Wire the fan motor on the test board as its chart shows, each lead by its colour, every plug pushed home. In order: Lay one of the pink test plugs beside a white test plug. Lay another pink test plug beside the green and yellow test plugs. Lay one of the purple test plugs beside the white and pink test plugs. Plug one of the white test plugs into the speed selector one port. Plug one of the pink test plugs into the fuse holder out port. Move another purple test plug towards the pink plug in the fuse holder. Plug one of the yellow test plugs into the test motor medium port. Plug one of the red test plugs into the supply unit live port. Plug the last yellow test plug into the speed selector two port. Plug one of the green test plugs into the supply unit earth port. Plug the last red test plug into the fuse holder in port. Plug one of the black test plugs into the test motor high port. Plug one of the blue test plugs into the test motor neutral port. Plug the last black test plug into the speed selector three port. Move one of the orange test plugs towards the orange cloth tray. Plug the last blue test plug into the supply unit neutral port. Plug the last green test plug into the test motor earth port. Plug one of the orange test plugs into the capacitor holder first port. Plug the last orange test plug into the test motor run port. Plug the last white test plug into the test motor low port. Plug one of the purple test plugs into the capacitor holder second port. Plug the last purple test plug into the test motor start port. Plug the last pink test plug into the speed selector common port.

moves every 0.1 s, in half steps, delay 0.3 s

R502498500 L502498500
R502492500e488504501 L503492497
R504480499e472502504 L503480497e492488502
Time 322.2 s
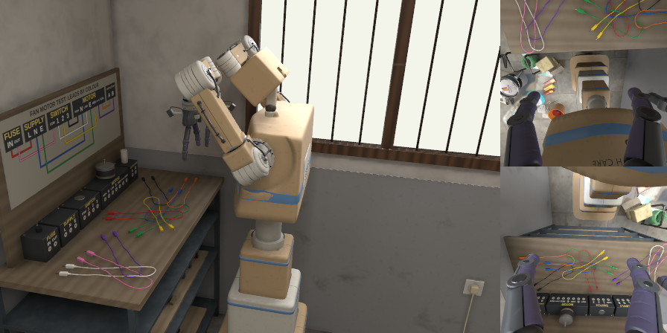C522 R468651692500600500479500402126t500426646i500574647e496576740 L453647646500600500521500598126t500575646i500426647e464574590

R503464497e464494504 L502464500e489476505
R501452498e467484500 L502452500e491466506
R502446500e483472496 L504446499e496462507
R504452499e493464497 L504452499e495464505
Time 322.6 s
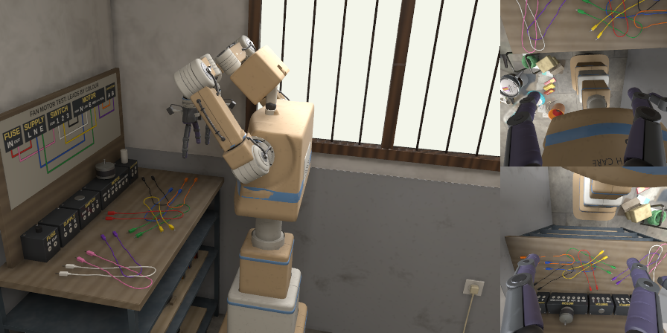C522 R468647692500600500479500402126t500426646i500574647e492575741 L453643646500600500521500598126t500575646i500426647e463571590

R503458497e497462497 L503458497e491466504
R501462498e496462499 L501462498e487470505
R501474498e492470502 L502474500e482478504
Le484492504
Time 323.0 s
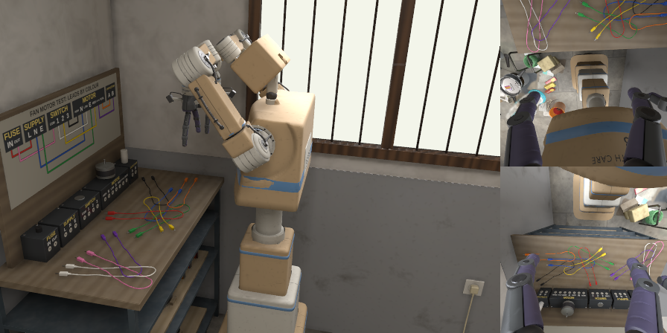C522 R468636692500600500479500402126t500426646i500574647e490568741 L453632646500600500521500598126t500575646i500426647e462563591

hold
hold
L503496497
R504496499
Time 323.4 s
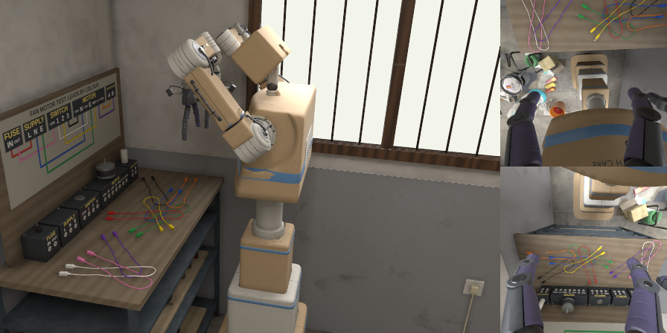C522 R468634692500600500479500402126t500426646i500574647e489564741 L453629646500600500521500598126t500575646i500426647e459560592

B500500501
B500500505
B500501511
B500502518
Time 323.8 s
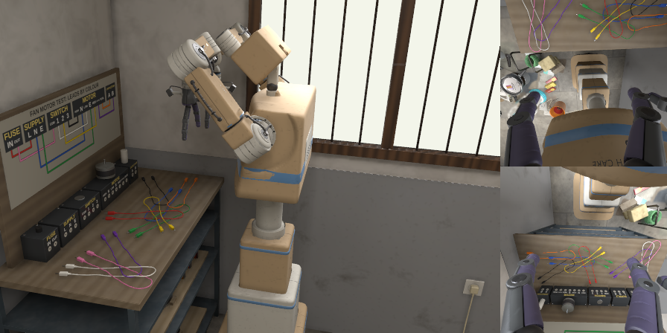C522 R468633692500600500479500402126t500426646i500574647e489564742 L453629646500600500521500598126t500575646i500426647e459560592

B500503525
B501504532
B501504538
B500504544
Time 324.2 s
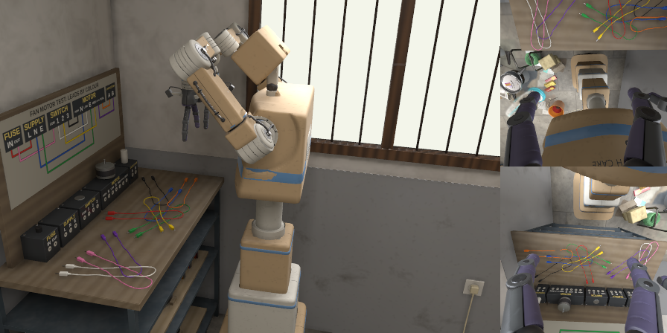C522 R465633688500600500484500401126t500426646i500574647e484564739 L453629641500600500515500599126t500575646i500426647e462560587

B500505550
B501506557
B501506562
B500507566
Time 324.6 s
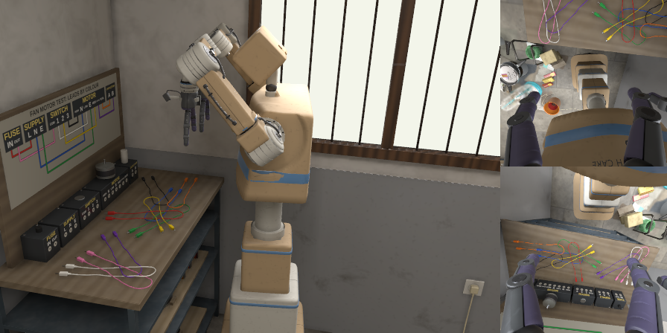C522 R460633678500600500497500400126t500426646i500574647e472564731 L454629630500600500502500600126t500575646i500426647e470560578

B500507569
B501508574
B501508578
B501508579
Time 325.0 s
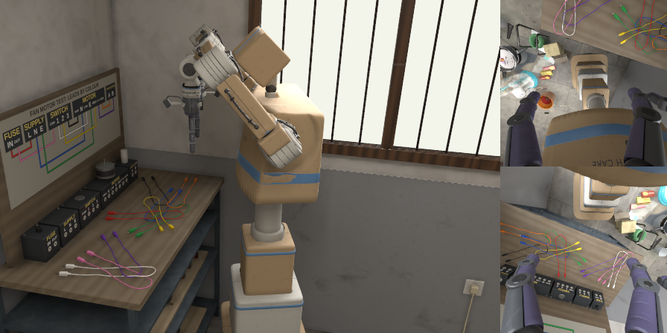C522 R455633662500600500517500401126t500426646i500574647e456564716 L458629614500600500482500598126t500575646i500426647e484560566

B500508582
B500509581
B501509582
B501508583
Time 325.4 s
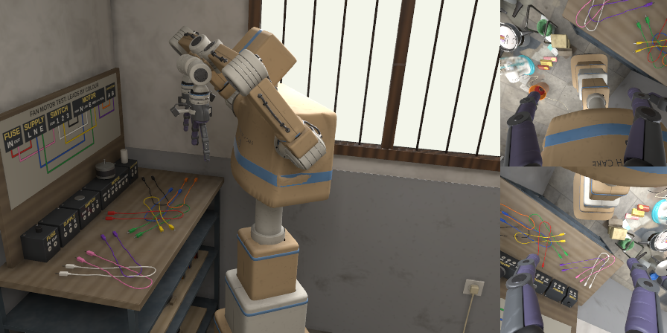C522 R452633641500600500541500409126t500426646i500574647e440564694 L468629595500600500459500591126t500575646i500426647e505560555

B500508582
B500509583
B501508580
B501508577
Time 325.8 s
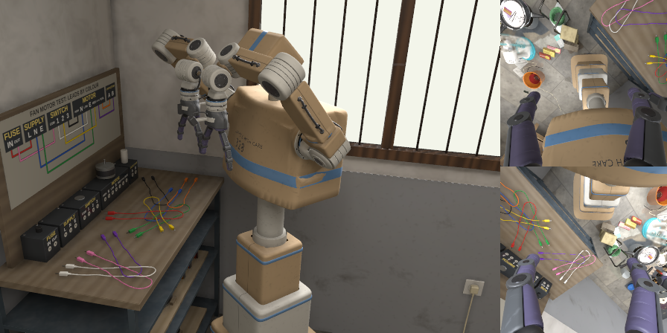C522 R456633620500600500562500422126t500426646i500574647e431564668 L482629579500600500437500578126t500575646i500426647e528560549

B501508574
B500507570
B500507567
B501507562
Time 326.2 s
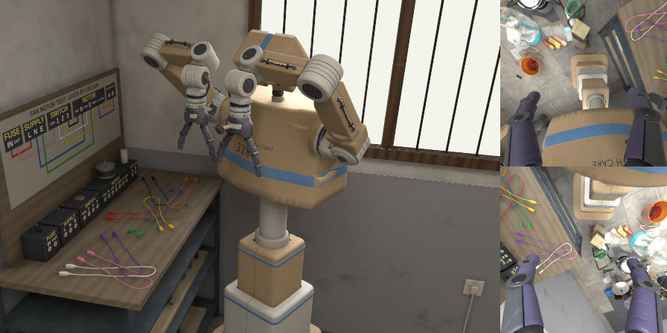C522 R464633601500600500579500439126t500426646i500574647e428564641 L499629567500600500421500561126t500575646i500426647e550560549

B501506557
B500505552
B500504545
B500504540
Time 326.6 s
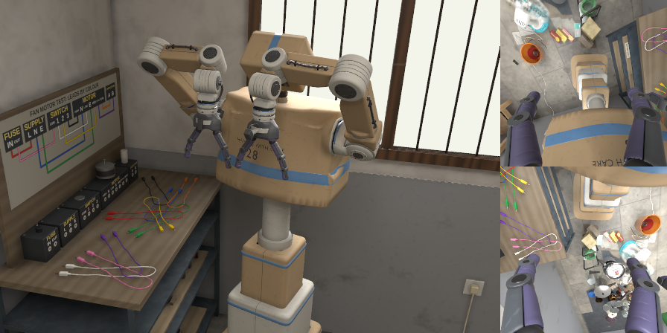C522 R474633587500600500589500455126t500426646i500574647e431564620 L515629561500600500410500544126t500575646i500426647e569560554

B500504534
B501503527
B501502520
B500501513
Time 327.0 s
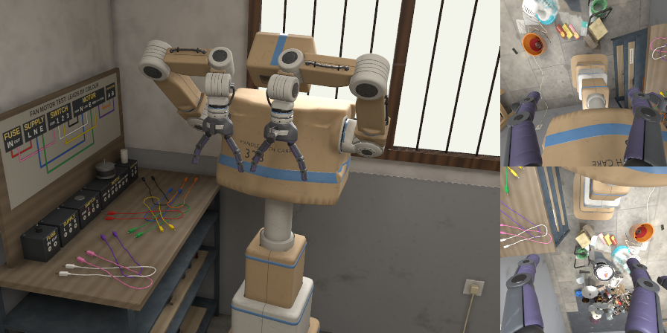C522 R481633580500600500594500467126t500426646i500574647e434564607 L525629559500600500406500533126t500575646i500426647e580560558

B500501507
hold
hold
hold
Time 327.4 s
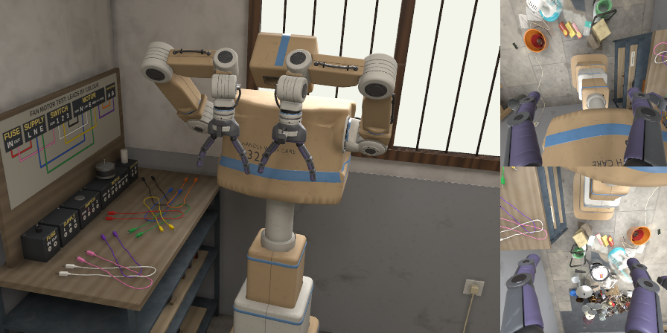C522 R484633577500600500596500471126t500426646i500574647e436564602 L529629559500600500404500528126t500575646i500426647e583560560

E496500
E478500
E448499
E415499
E386499
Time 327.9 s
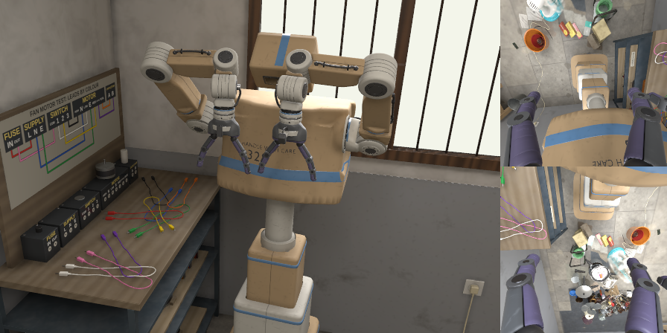C522 R484633577500600500596500471126t500426646i500574647e436564602 L529629559500600500404500528126t500575646i500426647e583560560

E368499
E365498
E376498
E400499
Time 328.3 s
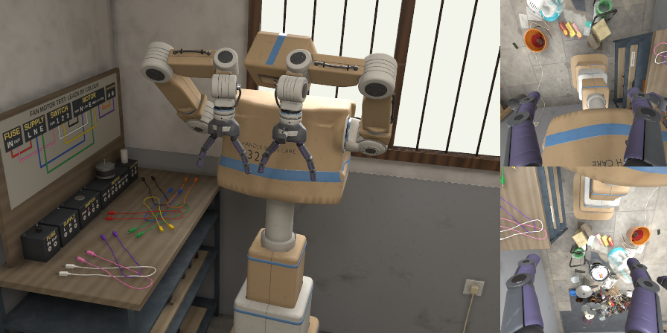C522 R484633577500600500596500471126t500426646i500574647e436564602 L529629559500600500404500528126t500575646i500426647e583560560

E435499
hold
hold
hold
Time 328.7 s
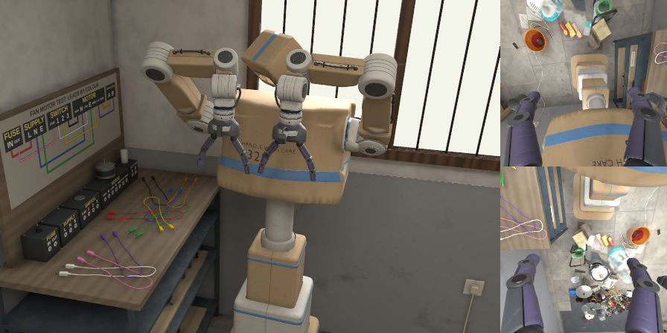C522 R484633577500600500596500471126t500426646i500574647e436564602 L529629559500600500404500528126t500575646i500426647e583560560

hold
hold
hold
R481512509t500502500i500498500e480500513
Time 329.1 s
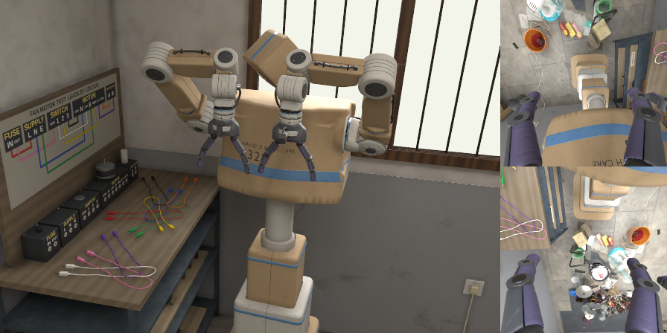C522 R484633577500600500596500471126t500426646i500574647e436564602 L529629559500600500404500528126t500575646i500426647e583560560

R456530514t500512500i500488500e456500531
R430544519e442502548
R416554526t500510499i500490499e436506556
R408560530t500507499i500490499e429522550
R409560528t500506500i500489500e429538538
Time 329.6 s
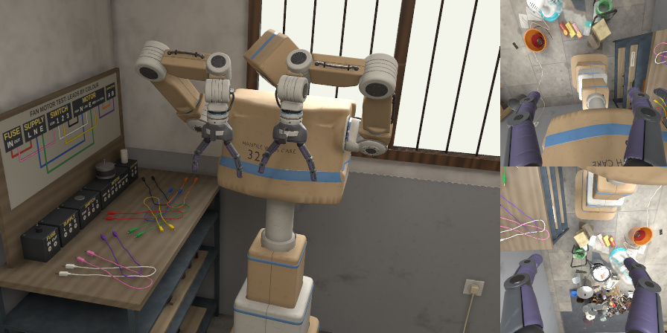C522 R475640579500600500596500471112t500436646i500564647e428564608 L529629559500600500404500528126t500575646i500426647e583560560

R410560524t500505500i500488500e432548533
R410560524t500506500i500488500e442542542
R411560526499502502500t500507500i500488500e445544547
R411560528497508503500t500508500i500488500e445554547
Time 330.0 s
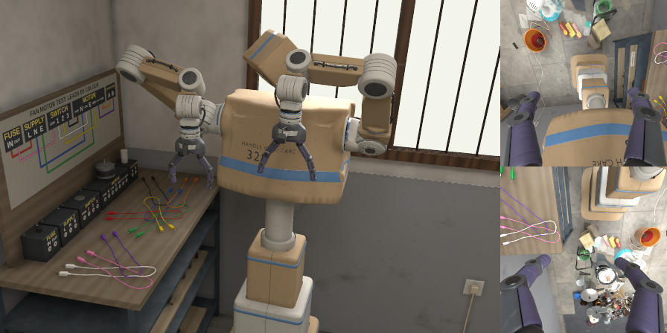C522 R454654585501600500596499471091t500444646i500551647e412571618 L529629559500600500404500528126t500575646i500426647e583560560

R411558526494526507500t500508500i500488500
R414556525490542507500t500508500i500488500
R416556526489554509500t500508500i500495500
R416556526488558511500t500509500i500495500
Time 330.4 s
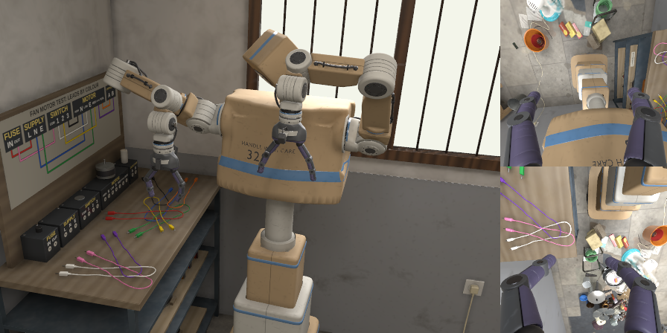C522 R434668590500600498593499463067t500453646i500537647e400583630 L529629559500600500404500528126t500575646i500426647e583560560

R416556526488560513500t500512500
R416556524490560514500t500501500i500498500
R417554522492560514500t500509498i500484496
R417554522491560516500t500505500i500499500
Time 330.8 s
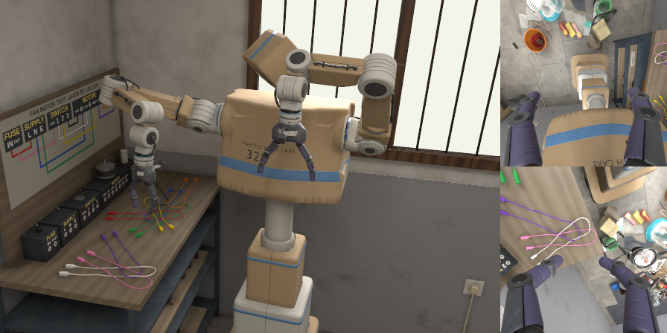C522 R415681596492599492570499428049t500465646i500530647e392600643 L529629559500600500404500528126t500575646i500426647e584560560

R414554523493560517500t500511498i500487496
R412556523495560517500t500501501i500507502
R414556523497560518500e496522491
R413554521499560518500i500508502e496520478
